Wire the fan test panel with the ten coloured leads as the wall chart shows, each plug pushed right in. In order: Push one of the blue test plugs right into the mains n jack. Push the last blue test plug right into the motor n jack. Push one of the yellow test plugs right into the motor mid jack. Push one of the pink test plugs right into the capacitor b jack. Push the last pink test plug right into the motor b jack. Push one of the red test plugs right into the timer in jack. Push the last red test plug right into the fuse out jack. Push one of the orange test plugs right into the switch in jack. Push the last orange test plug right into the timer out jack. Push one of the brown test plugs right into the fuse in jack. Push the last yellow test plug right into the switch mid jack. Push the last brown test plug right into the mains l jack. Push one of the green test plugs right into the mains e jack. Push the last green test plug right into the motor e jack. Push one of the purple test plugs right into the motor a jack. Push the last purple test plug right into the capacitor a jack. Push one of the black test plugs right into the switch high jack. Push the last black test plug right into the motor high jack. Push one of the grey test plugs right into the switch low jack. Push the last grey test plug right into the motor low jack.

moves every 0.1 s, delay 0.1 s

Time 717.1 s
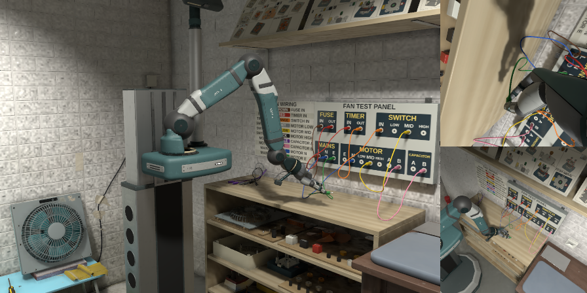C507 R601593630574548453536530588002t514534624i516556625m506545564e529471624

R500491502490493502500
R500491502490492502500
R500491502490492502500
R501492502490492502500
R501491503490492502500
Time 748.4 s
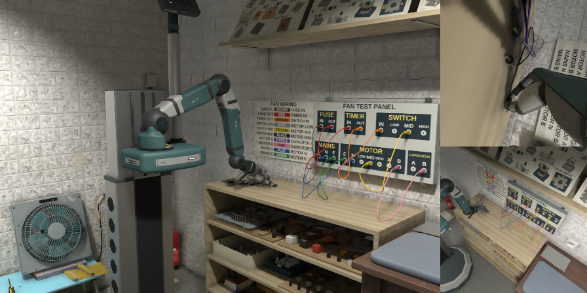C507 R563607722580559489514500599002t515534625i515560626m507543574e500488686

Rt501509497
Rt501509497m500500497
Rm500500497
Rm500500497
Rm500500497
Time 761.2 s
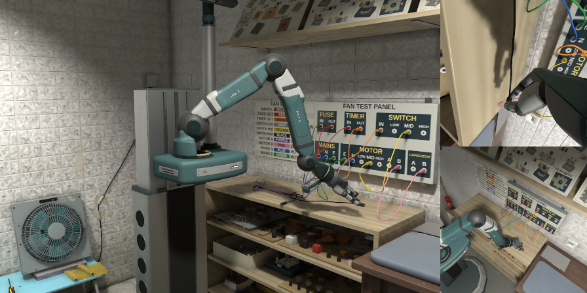C507 R624597598561559447557514581001t515535624i516558625m507545564e547476600

R500514505506502494500
R500516505505502494500
R500517503503501496500
R500515501502501498500
R500509500501500499500
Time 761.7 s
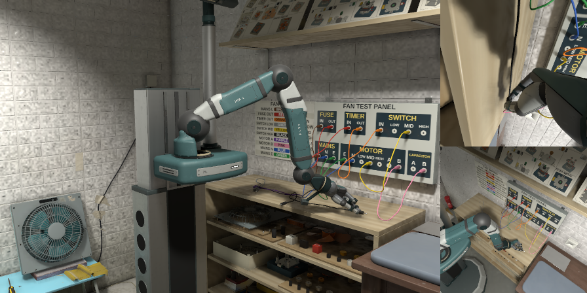C507 R624605600564558450561501579001t515535624i516558625m507545564e553485601

hold
hold
hold
Ri501495499
Rt500503499i500498499
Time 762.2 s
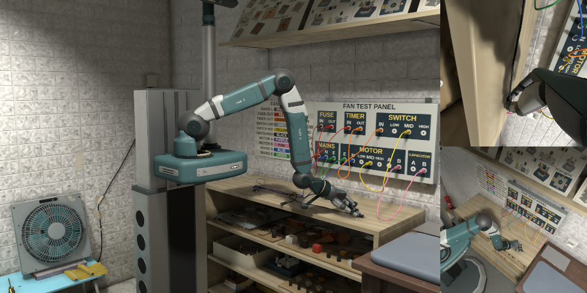C507 R624607600565557450561500579001t515535624i516558625m507545564e554488601

Rt500499500i500501500
Rt500497500i500502500
Rt500495500i499504500
Rt500493500i499507500m500499503
Rt500495500m500498504
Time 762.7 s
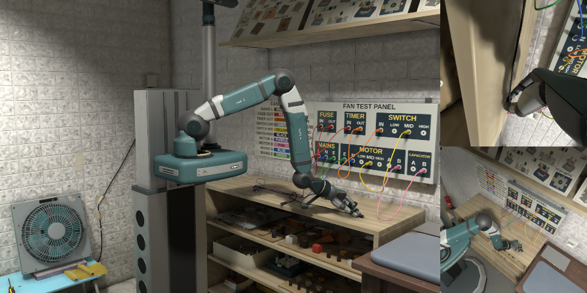C507 R624607600565557450561500579005t515532624i516561625m507545564e554487601

Ri500503500m500500503
Ri500501500m500498504
Rm499498504
Rm499499504
hold
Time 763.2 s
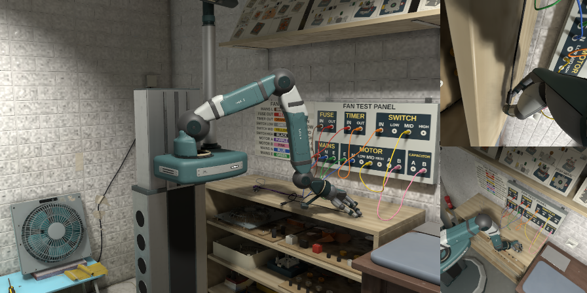C507 R624607600565557450561500579012t515528624i515566626m507542570e554487601

Rm500501502
hold
R499499500
R499491500m500501501
R498481501501500501500m500501501
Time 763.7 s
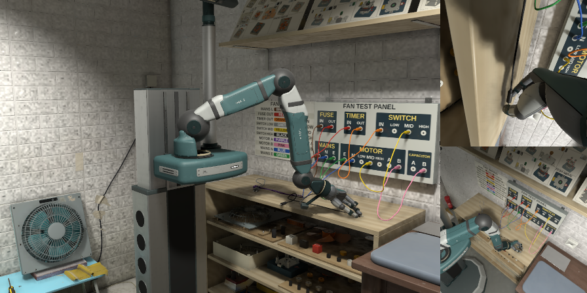C507 R624607600565558450561500579012t515527624i515567626m506543573e554487601

R490474505504501504500
R479472510507502509500
R472473514509504512500
R470476516511505513500
R470480520511505513500
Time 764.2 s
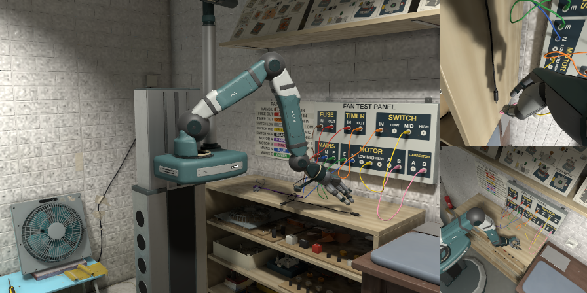C507 R616594605556569454564500577012t515527624i515567626m506543574e544471602

R470483524511505513500
R470487529512505513500
R471490533512506512500
R473493537512506512500
R473495540512506512500
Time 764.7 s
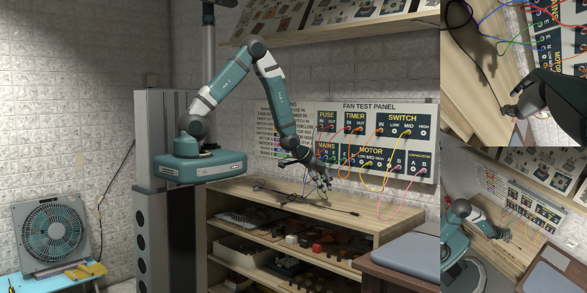C507 R599587619534588467571499570012t515527624i515567626m506543574e529458606

R473496542512506511500
R473497542511506511500
R475498539509505511500
R477497536508505510500
R482498529506504508500
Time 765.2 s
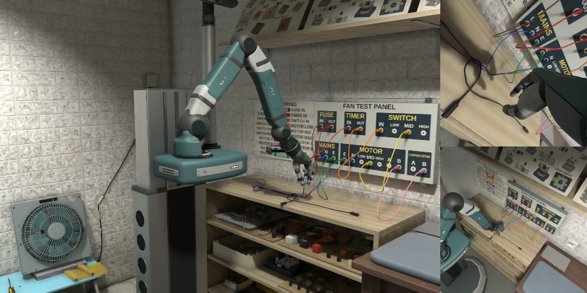C507 R584585640512598483578501562012t515527624i515567626m506543574e521454613

R487499522504503505500
R492499513503502503500
hold
hold
hold
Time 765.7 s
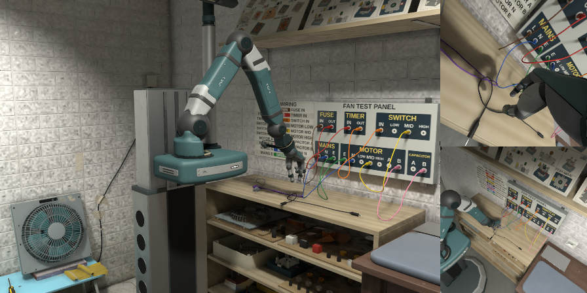C507 R578584650502599490581504558012t515527624i515567626m506543574e518453616

R499508509500498499500t500505500i500494500
R498516518501496498500
R497523525501494498500i500494500
R496526528501494498500t500504500i501494500
R497525521501496498500t500504500i501494500
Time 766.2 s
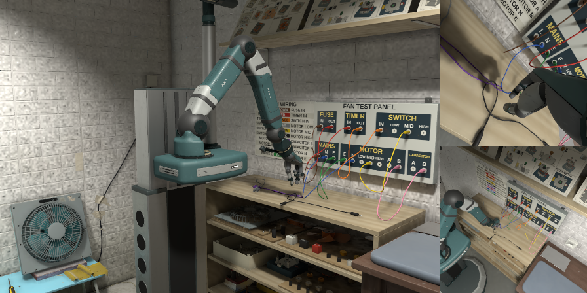C507 R577590657505599491578502563005t515532624i515561626m506544574e523457621

R498522511501498499500t500504500i501494500
R499512505t500504500i501494500
R499504502t500504500i500495499
Rt500504500i500496499
Rt500504500
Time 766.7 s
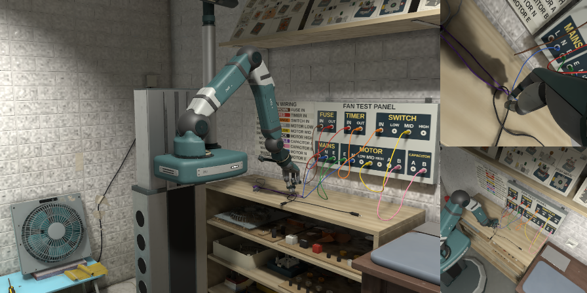C507 R577599663507599492575500566000t515537624i517553626m506544574e528464628

R500500500t500505500i500499500
R500506500t501504499i501495499
R499512500t502517493i504481492m500500498
R499515501500499500500t501511495i502487495m500500497
R497514503t500504499i501496499m500500497
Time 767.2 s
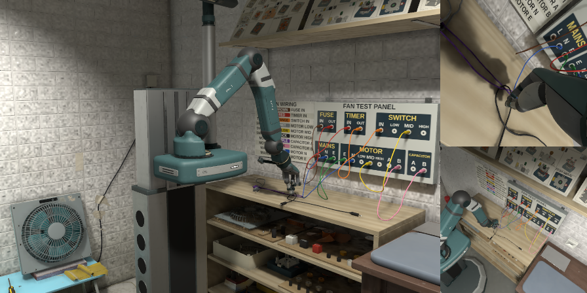C507 R577602663507599492575500566000t515541624i517551625m506544574e529466629

R494509506500498500500t501503499i501497499m500500497
R490504508500497500500i501497499m500500497
R488501509500497500500m500500497
R487501510500496500500t502512496i502490496m500500499
R487501511500496500500t504527488i505475487m500500499
